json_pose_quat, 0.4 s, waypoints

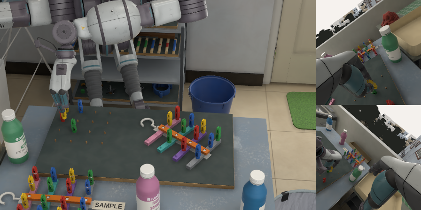R 549 -481 363, 0 0 -100, 100 0 0, 119, tips 21 -14 152, 30 130 154, 6 130 155. L 670 -272 133, 1 1 -100, -97 23 0, 0, tips 21 -42 153, 25 -68 155, 9 -54 87. Camera 2087 -288 1240, -76 19 -63, 25 97 -1
{"right": {"position": [0.549, -0.481, 0.363], "rotation": [0.000, 0.707, 0.707, 0.001], "gripper": 0.119, "thumb": [0.021, -0.014, 0.152], "index": [0.030, 0.130, 0.154], "middle": [0.006, 0.130, 0.155]}, "left": {"position": [0.670, -0.272, 0.133], "rotation": [0.004, -0.621, 0.784, 0.001], "gripper": 0.000, "thumb": [0.021, -0.042, 0.153], "index": [0.025, -0.068, 0.155], "middle": [0.009, -0.054, 0.087]}}

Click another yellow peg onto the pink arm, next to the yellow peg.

{"right": {"position": [0.550, -0.479, 0.363], "rotation": [0.001, 0.707, 0.707, 0.000]}, "left": {"position": [0.706, -0.177, 0.151], "rotation": [0.006, -0.548, 0.836, -0.005], "thumb": [0.023, -0.059, 0.148], "index": [0.027, -0.053, 0.149], "middle": [0.009, -0.054, 0.080]}}
